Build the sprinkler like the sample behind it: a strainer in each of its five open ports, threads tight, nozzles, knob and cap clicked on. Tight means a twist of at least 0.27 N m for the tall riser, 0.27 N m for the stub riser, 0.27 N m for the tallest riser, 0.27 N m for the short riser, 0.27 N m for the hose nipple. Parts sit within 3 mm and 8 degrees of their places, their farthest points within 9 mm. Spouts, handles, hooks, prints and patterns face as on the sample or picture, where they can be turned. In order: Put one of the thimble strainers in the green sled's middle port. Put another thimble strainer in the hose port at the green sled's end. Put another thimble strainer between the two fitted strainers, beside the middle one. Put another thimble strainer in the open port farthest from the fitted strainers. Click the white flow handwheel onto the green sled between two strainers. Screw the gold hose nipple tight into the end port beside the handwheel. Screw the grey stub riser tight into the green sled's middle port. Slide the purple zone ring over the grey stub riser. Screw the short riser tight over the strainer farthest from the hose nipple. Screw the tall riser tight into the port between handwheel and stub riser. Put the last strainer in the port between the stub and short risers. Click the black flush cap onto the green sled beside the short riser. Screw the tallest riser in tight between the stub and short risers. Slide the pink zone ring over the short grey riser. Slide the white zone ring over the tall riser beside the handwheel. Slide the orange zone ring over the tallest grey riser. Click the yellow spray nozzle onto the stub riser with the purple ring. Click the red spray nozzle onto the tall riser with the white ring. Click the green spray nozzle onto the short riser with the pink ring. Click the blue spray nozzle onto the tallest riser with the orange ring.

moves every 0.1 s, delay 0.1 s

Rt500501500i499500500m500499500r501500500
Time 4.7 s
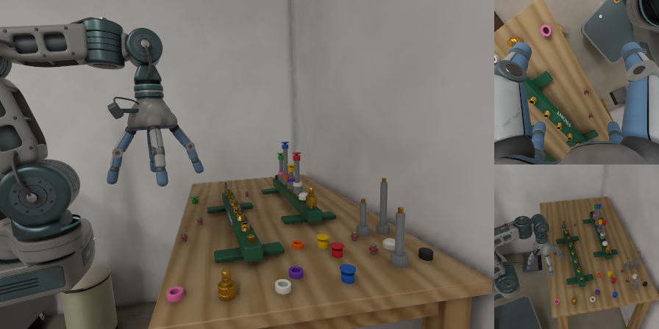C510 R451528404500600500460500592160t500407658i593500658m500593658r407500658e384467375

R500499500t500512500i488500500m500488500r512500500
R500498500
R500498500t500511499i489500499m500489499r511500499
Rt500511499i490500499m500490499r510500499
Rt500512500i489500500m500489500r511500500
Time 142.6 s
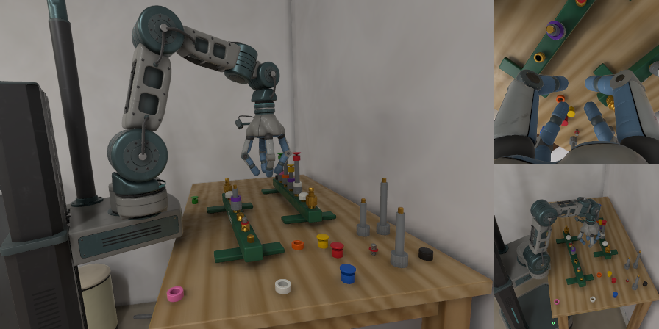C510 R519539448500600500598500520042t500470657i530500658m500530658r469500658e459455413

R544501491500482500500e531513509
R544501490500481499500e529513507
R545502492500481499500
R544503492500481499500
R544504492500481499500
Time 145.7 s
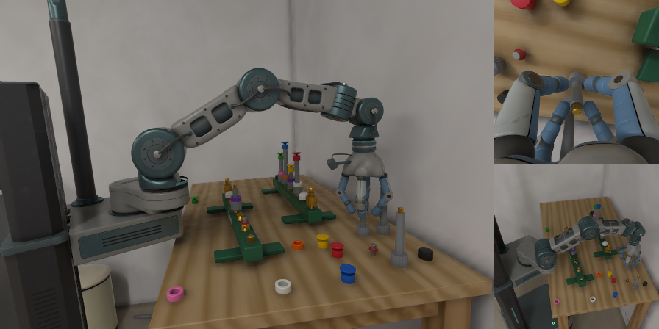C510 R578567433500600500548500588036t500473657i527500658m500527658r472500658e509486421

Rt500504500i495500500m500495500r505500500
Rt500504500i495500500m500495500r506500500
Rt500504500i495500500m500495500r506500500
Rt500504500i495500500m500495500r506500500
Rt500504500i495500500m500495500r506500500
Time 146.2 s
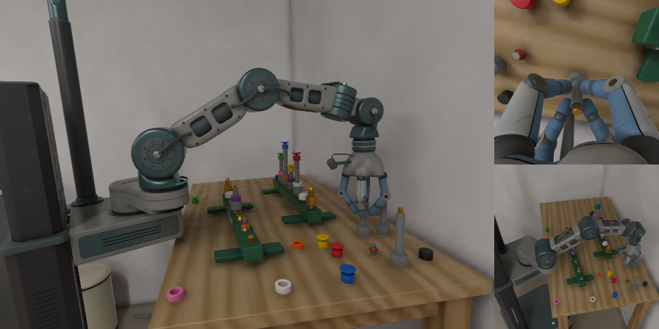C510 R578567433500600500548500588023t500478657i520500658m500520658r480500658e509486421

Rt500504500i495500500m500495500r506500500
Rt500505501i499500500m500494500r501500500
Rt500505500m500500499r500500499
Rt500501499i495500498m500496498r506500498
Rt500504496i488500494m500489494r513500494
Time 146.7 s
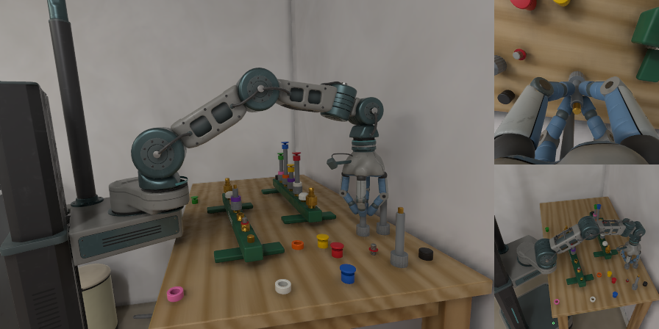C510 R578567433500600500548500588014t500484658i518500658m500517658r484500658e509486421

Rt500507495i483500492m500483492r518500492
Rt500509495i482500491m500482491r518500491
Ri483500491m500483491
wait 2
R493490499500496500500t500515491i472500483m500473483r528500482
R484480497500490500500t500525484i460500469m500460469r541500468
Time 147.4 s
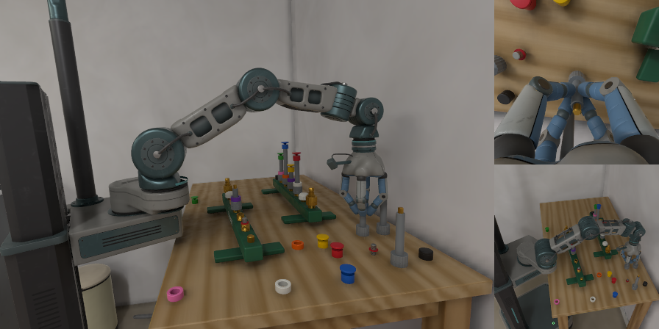C510 R578566433500600500547500588012t500485656i516500658m500515658r486500658e509486421

R470473493500482500500t500527481i456500463m500456463r544500462
R459473490500475501500
R453474489500472501500
R451476489500470501500
R450478490500469501500t500526482
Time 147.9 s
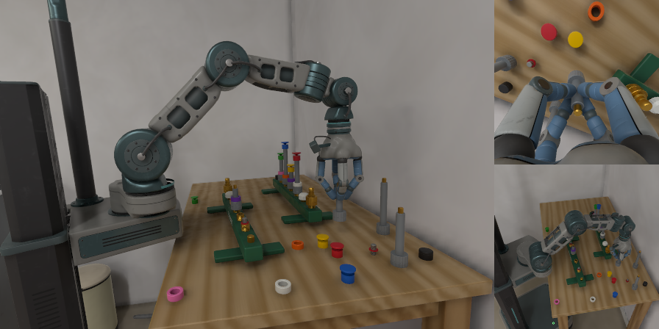C510 R558553429501600500508500600010t500486655i515500657m500515657r487500658e492473415

R450479489500469501500e452480483
R450480489500469501500
R449480489500469501500
R449482489500469501500
R448483488500468502500
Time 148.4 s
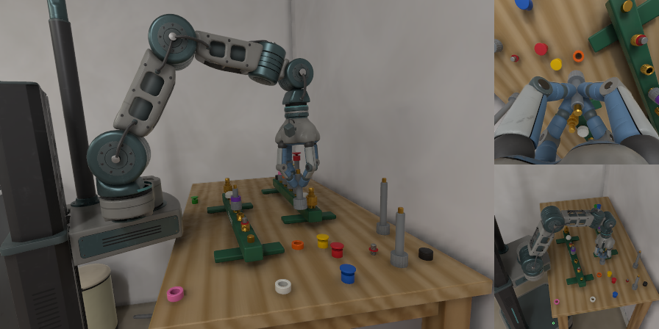C510 R531542425501600500452501588010t500486655i515500657m500515657r487500658e465460408

R448484488500468502500
R449486489500468501500
R451491489500470501500
R456496490500473501500
R472506494500482501500
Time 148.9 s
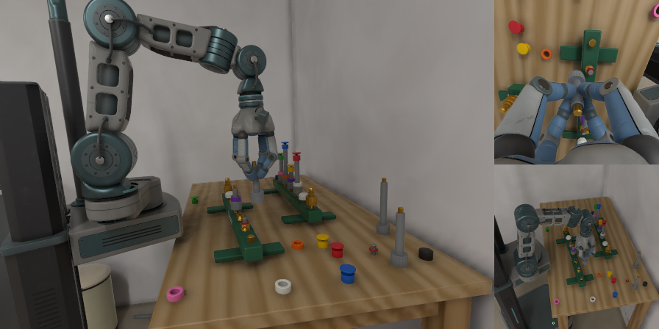C510 R503535420501600500412501547010t500486655i515500657m500515657r487500658e438453401

R487514497500492501500
R497511499
hold
R500500500
hold
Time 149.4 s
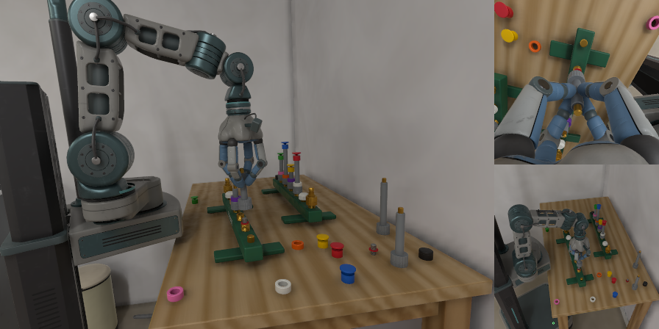C510 R498539419500600500407500536010t500486655i515500657m500515657r487500658e432452400

R500502500500499500500t500525483i456501463m500456462r544501462
R498508500500492500500
R497515500500484500500
R498516500500481500500
R499513500500481500500
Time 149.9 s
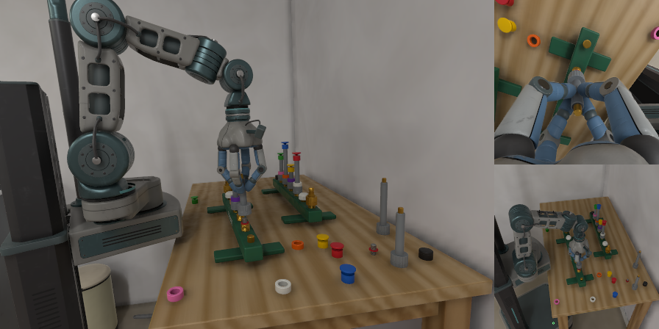C510 R497543419500600500402500521010t500486655i515500657m500514657r487500658e432452400

R499510500500481500500
R500509500500482500500
R500509500500489500500
R500508500
R499505499t500525484i456501463r544501462
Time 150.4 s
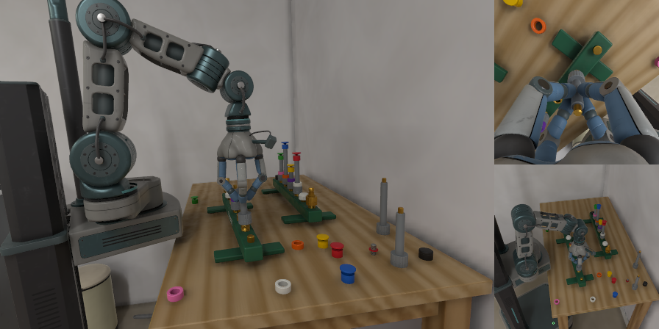C510 R497549419500600500400500493010t500486656i515500657m500514657r487500658e435452400

Ri456501463r544501462
Ri456501463r544501462
Ri456501463r544501462
R498503501500504500500i456501463r544501462
R498503500499523500500i456501463r544501462
R499503500499544500500i456501463r544501462e499503503
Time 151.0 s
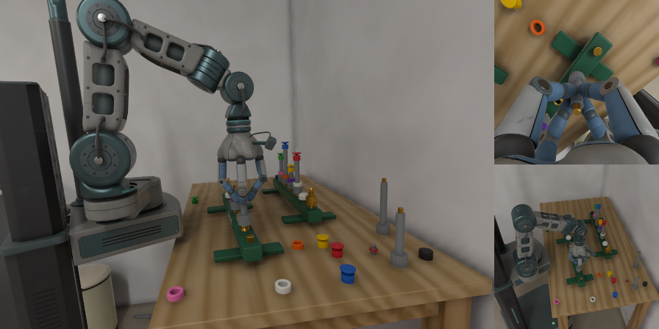C510 R497549419500600500400500500010t500485656i515500657m500514657r487500658e435452400

R499503500500554500500i456501463r544501462
R498503500500556500500i456501463r544501462
R499503500500557501500i456501462r544501461
R499502500500557500500i456501463r544501462
R499502500500557500500i456501463r544501462
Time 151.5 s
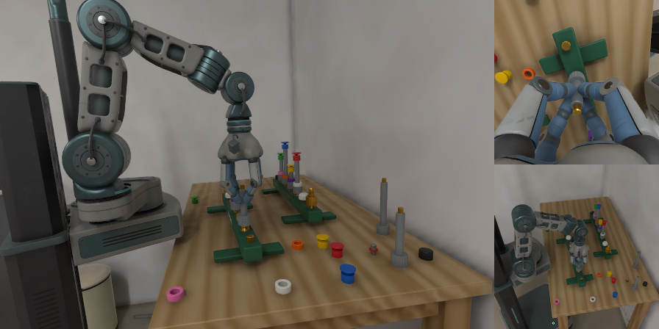C510 R497549419500600500445500584010t500485656i515500657m500514657r487500658e435453401

R499502500500557500500i456501463r544501462e499502503
R499502500499556501500i456501463r544501462
R499502500499556501500i456501463r544501462
R499502500500557501500i456501463r544501462
R499502501500557500500i456501463r544501462e499503503
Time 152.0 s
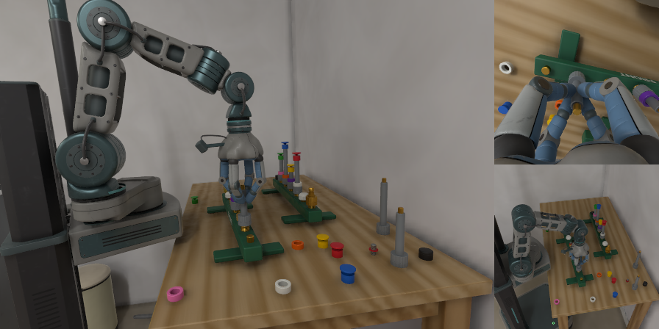C510 R498549418500600500545500589010t500485656i515500657m500514657r487500658e434453402

R500502501500556500500i456501463r544501462
R500502501500556500500i456501463r544501462
R500502501500557501500i456501463r544501462
R500502501500557501500i456501463r544501462
R501502501500556500500i456501463r544501462
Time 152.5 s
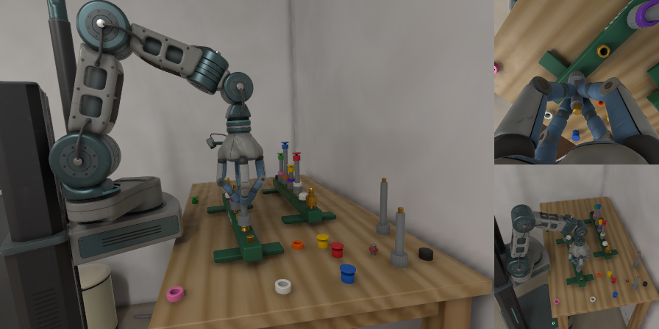C510 R497549418500600500600500505010t500485656i515500657m500514657r487500658e434454402

R501502501500556500500i456501463r544501462
R501502501501557500500i456501462r544501461
R501502501501557500500t500525484i456501462r544501461
R501501501500556500500i456501462r544501461
R501501501500556500500i456502462r544501461
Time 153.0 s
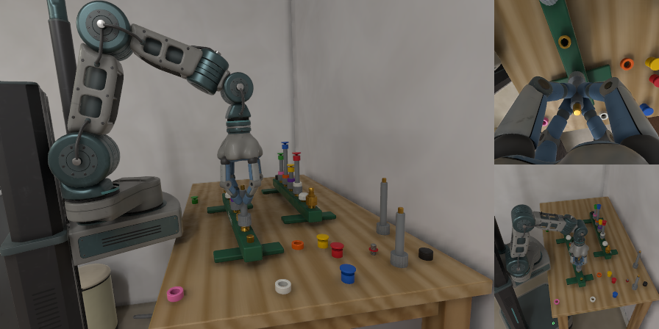C510 R497550418500600500555500416010t500485656i515500657m500514657r487500658e434454403

R501501500501557500500i456502462r544501461
R502501500501557499500i456502462r544502461
R502501500500557499500i456502462r544502461
R502501500500557500500i456502462r544502461
R502501500500556500500i456502462r544502461
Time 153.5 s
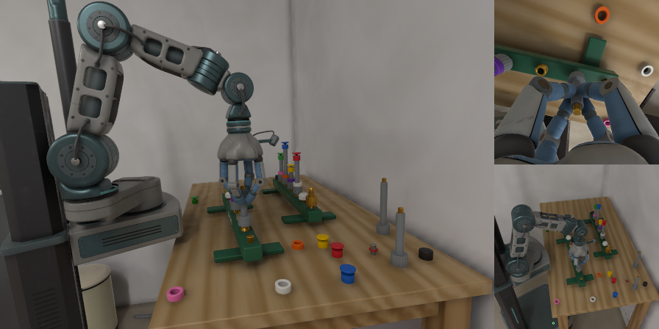C510 R497550418500600499455499411010t500486656i515500657m500514657r487500658e434454403

R501501500500552499500t500519489i464501474m500465473r536501473
R501501500500534499500t500507497i487501493m500487493r514501493
Rt500499500i501500500m500501500r499500500
Rt500497500i503500500m500503500r497500500
Rt500495500i505500500m500504500r495500500
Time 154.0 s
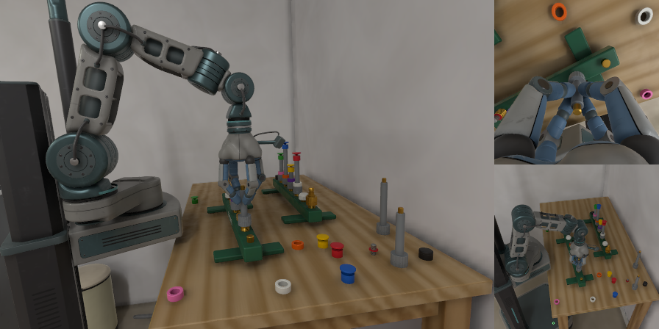C510 R497550419500600500412500452014t500483656i517500658m500517658r484500658e434455403

Rt500493500i506500499m500506499r492500499
R501500500500501500500t500495501i505500500m500506500r492500499
R500500500t500498501i502500500m500504500r496500499
Rm500501500r499500500
Rr501500500
hold
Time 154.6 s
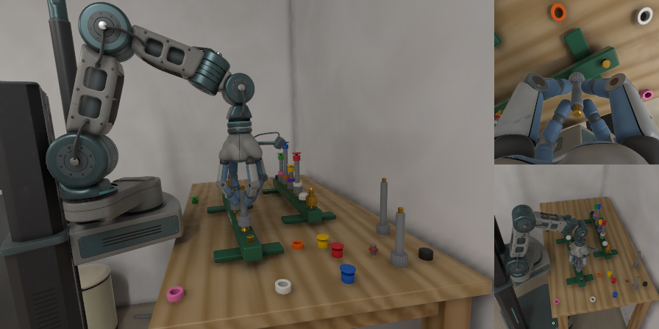C510 R497550418500600500412500452026t500478657i523500657m500523657r477500657e434455403

hold
R500500500500477500500
R500500500500454500500
R501500500500445500500
R500500500500445500500
R500500500500445500500
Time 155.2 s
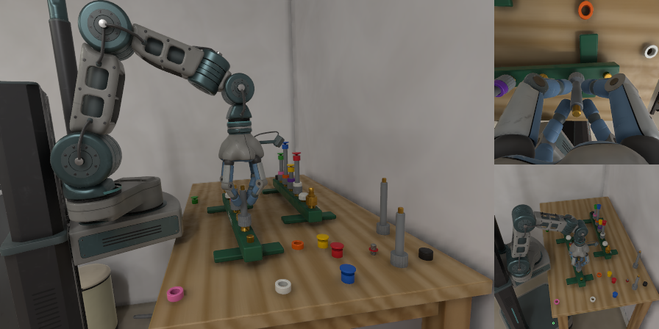C510 R498550418500600500450500414026t500478657i523500657m500523657r477500657e435454402

R500500500500445500500e499501501
R500500500500445500500
R499499500500445500500
R501500500500445501500
R501500500500445501500
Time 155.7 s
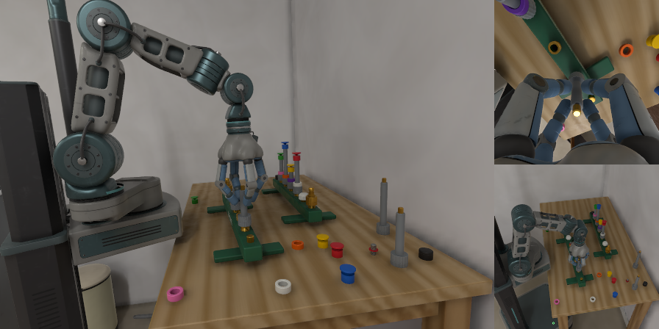C510 R497550418500600500549500413026t500478657i523500657m500523657r477500657e434454402

R499500500500445500500
R500500500500445500500
R500500500500445500500
R501500500500445500500
R500500500500445500500
